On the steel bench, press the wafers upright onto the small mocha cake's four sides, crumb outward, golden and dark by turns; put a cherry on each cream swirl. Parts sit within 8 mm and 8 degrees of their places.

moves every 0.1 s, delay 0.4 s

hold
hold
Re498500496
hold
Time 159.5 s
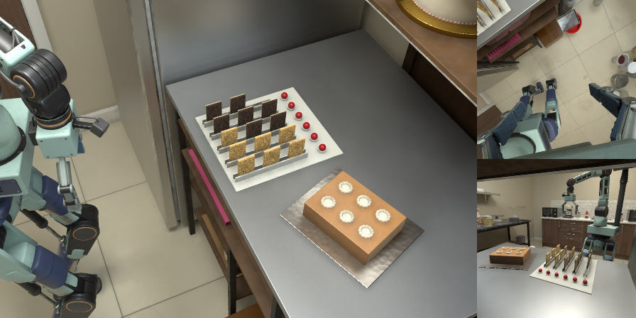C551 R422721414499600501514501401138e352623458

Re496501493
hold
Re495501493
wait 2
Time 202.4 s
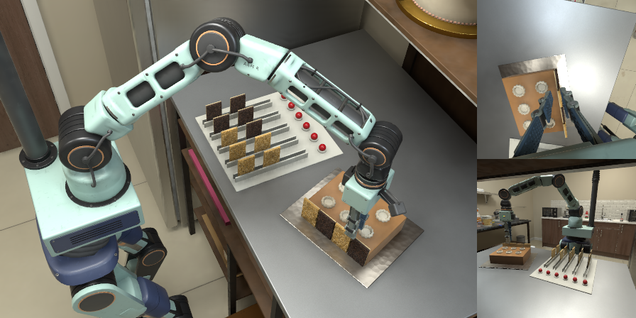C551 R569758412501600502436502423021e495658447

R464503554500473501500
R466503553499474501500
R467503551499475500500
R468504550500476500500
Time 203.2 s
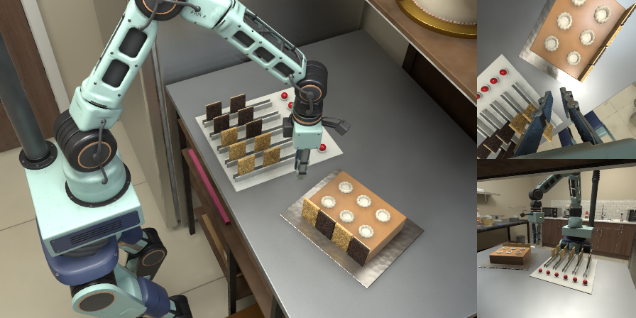C551 R541759454501600500505500400021e468639460

R491502513501493500500
R497501504
hold
hold
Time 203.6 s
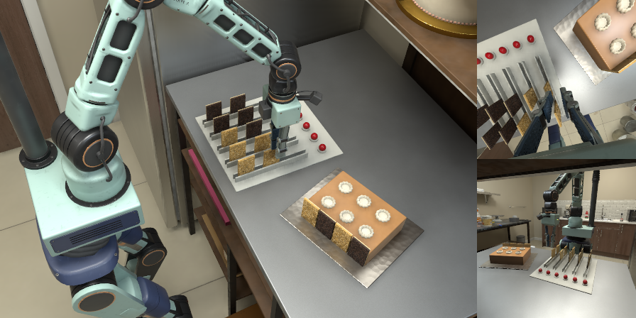C551 R529761472500600500535500406021e461636463

R501510501499500501500
R501520501499500502500
R501519501
R501510500
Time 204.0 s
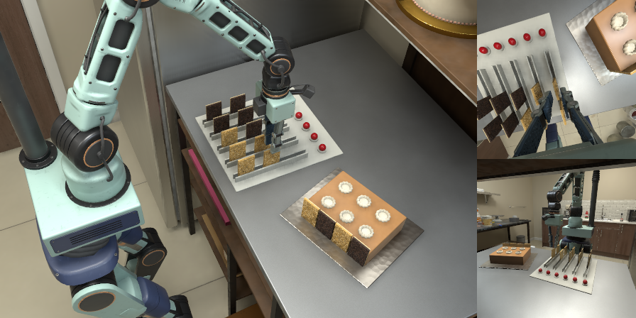C551 R527761475501600500540500409021e460635463

R499504500
hold
hold
R500499500500500500487
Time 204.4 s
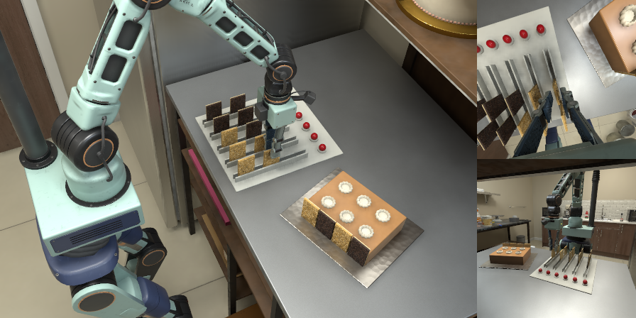C551 R527767476499600499540500409021e464638466

hold
hold
hold
hold
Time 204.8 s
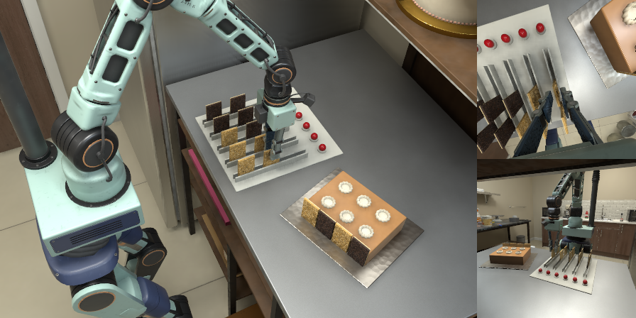C551 R527769476499600500540500409021e464639466

hold
R500494500
R500488500
R500484500
R502483498
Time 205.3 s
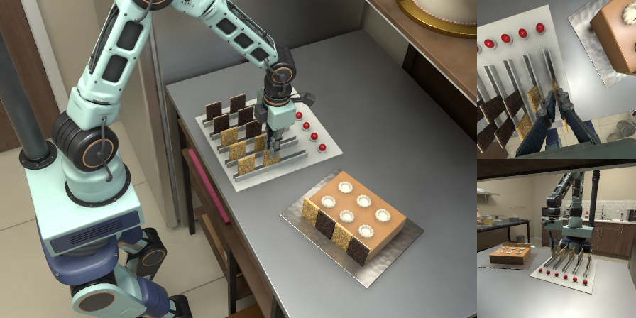C551 R527768476499600500540500409007e464638466

R510481489500499500500
R520481477499498499500
R528482467498496498500
R534482461497495498500
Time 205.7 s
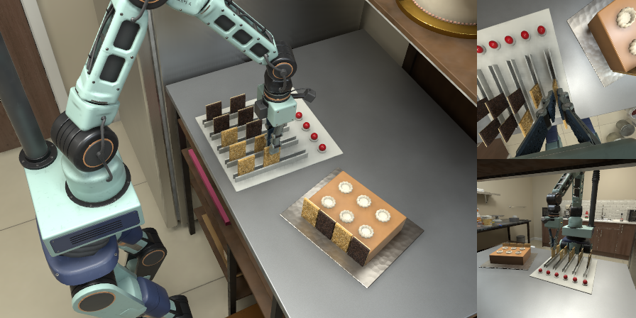C551 R527764476499600500540500409007e462637465

R538483456497495498500
R539486455497494497500
R540487453497493497500e521510491
R541488453497493497500
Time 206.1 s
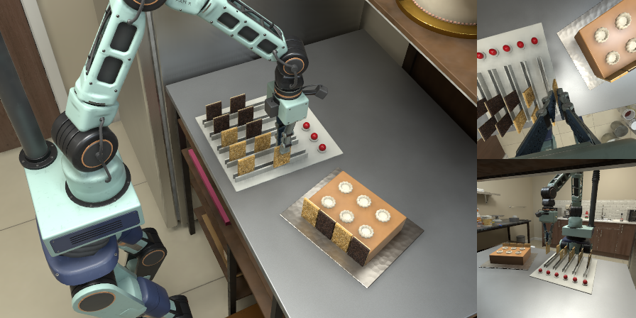C551 R535756467500600498543498410007e463636461

R541491453497494497500
R541493452497493498500
R541496451497493498500
R541498451498494498500
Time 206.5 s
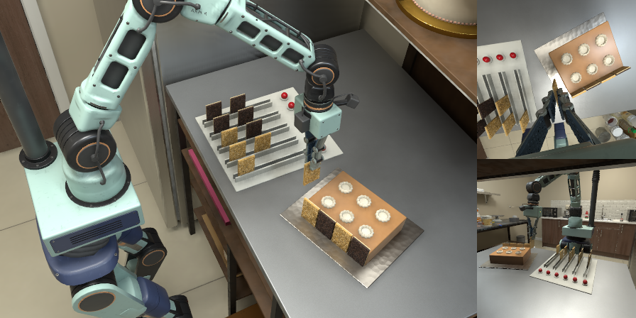C551 R551749448504600495551494414007e471639456

R538503453499494499500
R535507455499495500500
R529514461500496500500
R523520467502496501500
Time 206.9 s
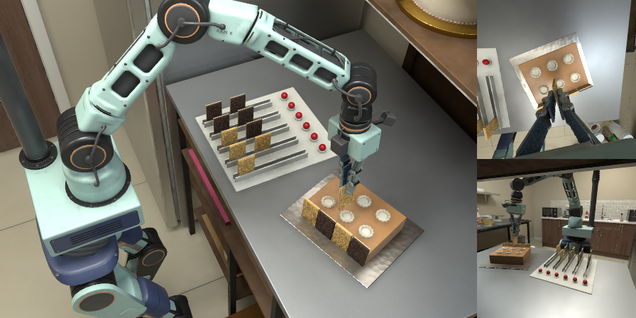C551 R567746430507599492559490420007e483646449

R513527477503497503500
R506532486504499503500
R500532494504500503500
R497527498504500503500
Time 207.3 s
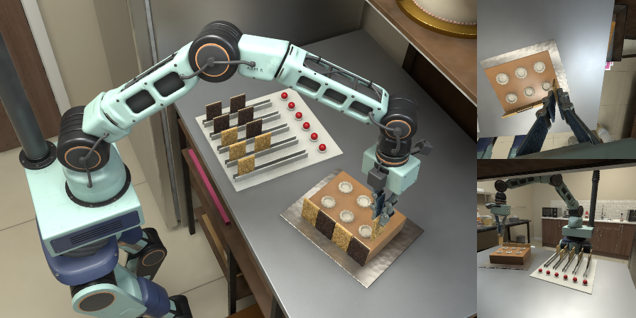C551 R584749408507599492565489425007e497660437

R497516500
hold
R500499501500500500500
hold
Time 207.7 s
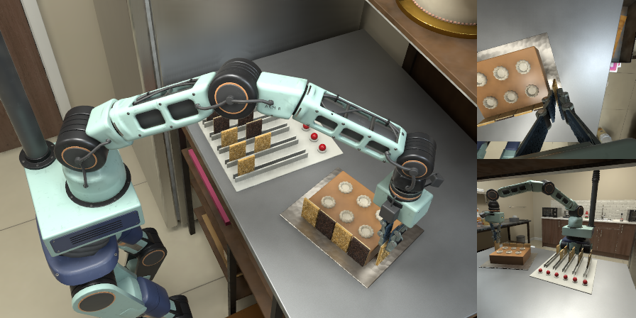C551 R588762401502600498568497426007e505673429

hold
hold
R496501503
R492502507500500501500
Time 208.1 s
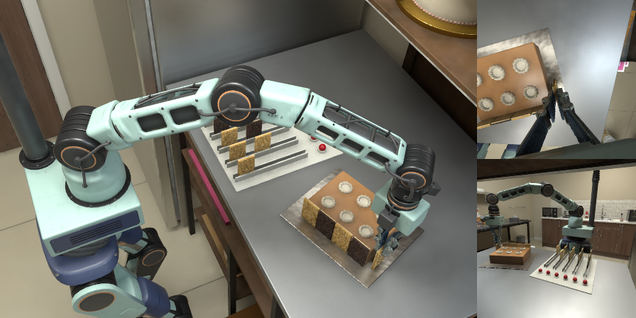C551 R587766401500600500568500426007e506675427

R492502509
R494502507
R497501503e499497506
hold
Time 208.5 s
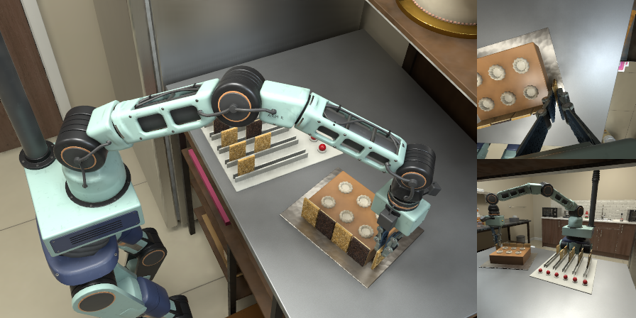C551 R586766401500600500568500426007e505674428

hold
hold
R499501501
R500501500501500501510
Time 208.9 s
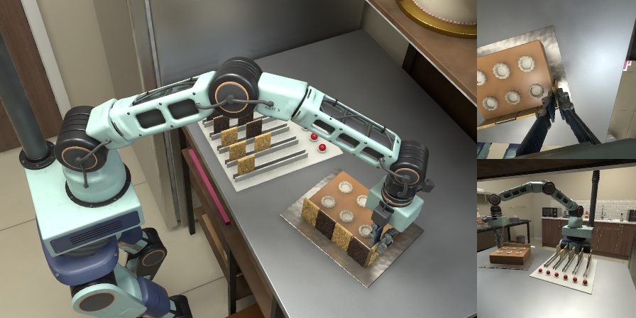C551 R584767404500600500568500426007e504672430

hold
R500500500500500500500
hold
R500499500
R501496499
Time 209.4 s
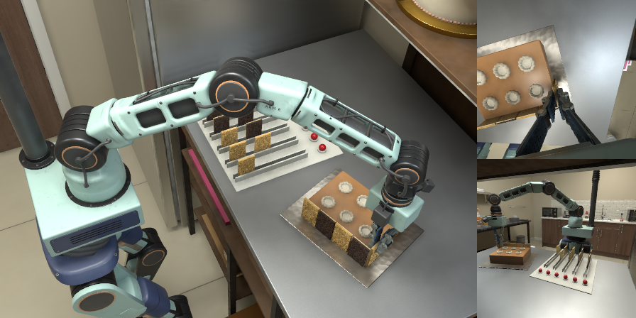C551 R584767404499600500568501426010e505672430

R501490499
R500485499
R499483502500500500504
R493485511500501500500
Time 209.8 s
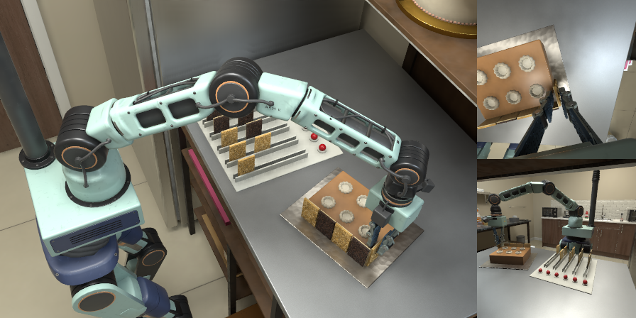C551 R584767404499600500568501426017e505672430

R485488522500502500500
R477490533500503499500
R471492541501504499500
R467495547501504499500
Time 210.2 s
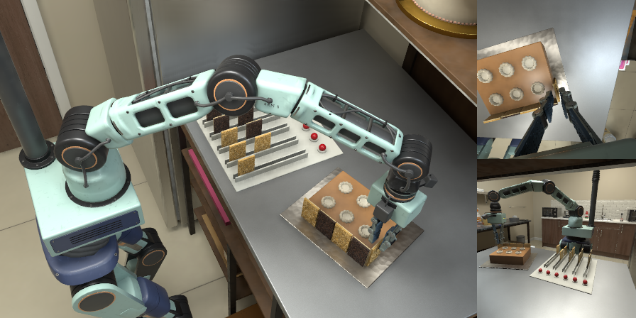C551 R584761404499600500568500426018e504670430

R465497550501504499500
R464499551501505500500e470474528
R463500551501506500500
R463502552501506500500
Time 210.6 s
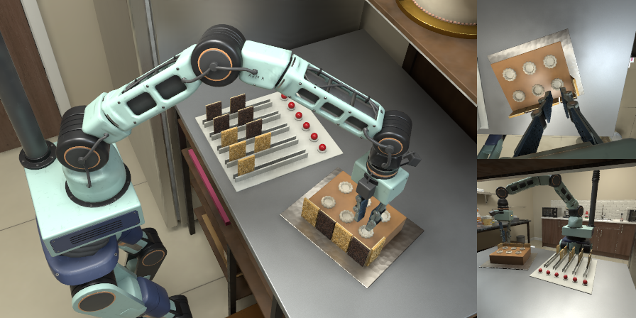C551 R575757417501600500564500424021e495657439

R463502553501505499500
R464502553501505499500
R464503552501506499500
R464504552502506500500
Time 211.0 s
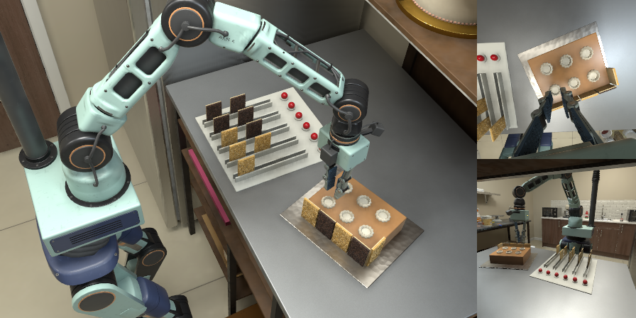C551 R560756439503600501559499419021e481645450

R463504553502505500500
R464504553501505499500
R464504551501505499500
R466504548502504500500
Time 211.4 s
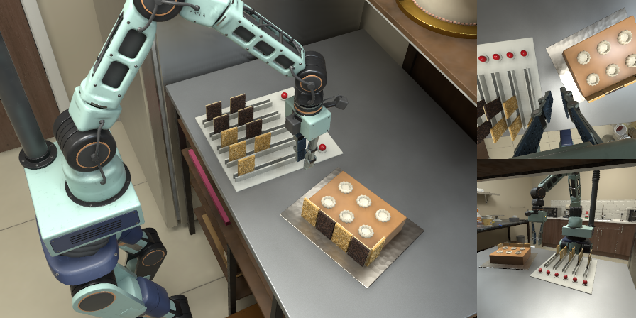C551 R544757461505600502551499414021e468637458

R469503543502503500500
R475503536501503500500e485500513
R480503529501503500500
R489502516
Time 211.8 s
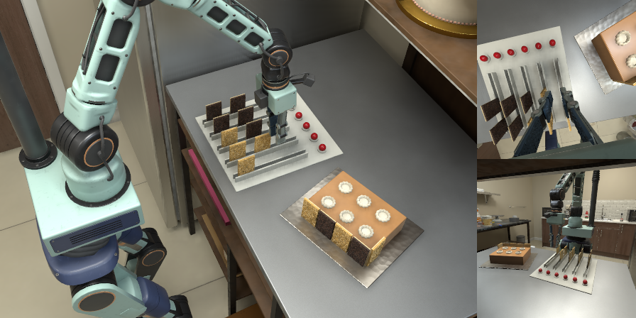C551 R528759484507600502544499410021e457634464

hold
hold
R500500500
R500500500500500500478
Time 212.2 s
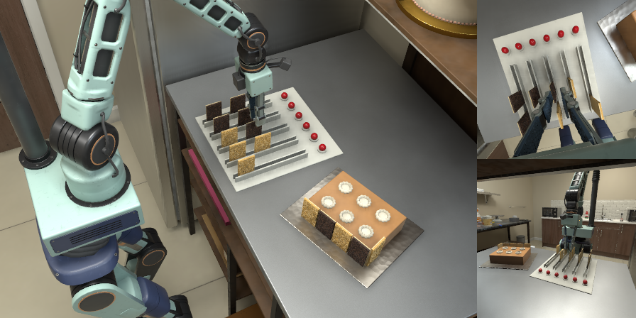C551 R518760498508600503541500409021e450634469

hold
hold
hold
hold
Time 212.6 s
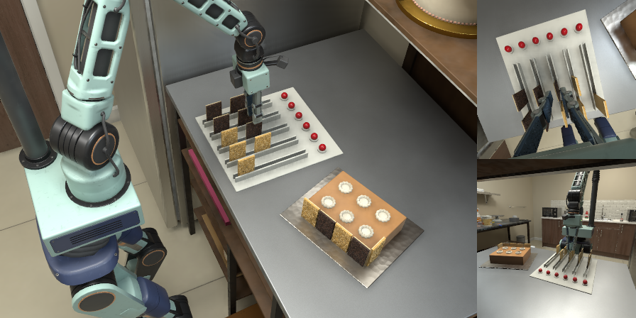C551 R516761501508600504540500408021e450634469

hold
R500500500500500500522
hold
hold
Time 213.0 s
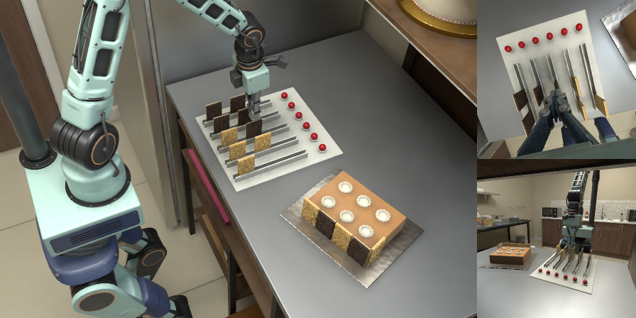C551 R516761501508600504540500408000e450634469

hold
hold
hold
R500512500500499501500
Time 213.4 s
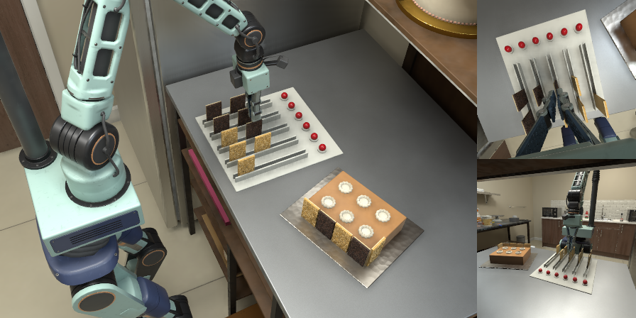C551 R516761501508600504540500408012e450634469

R500522499499499501500
R500521500499500501500
R500511500
R500504500
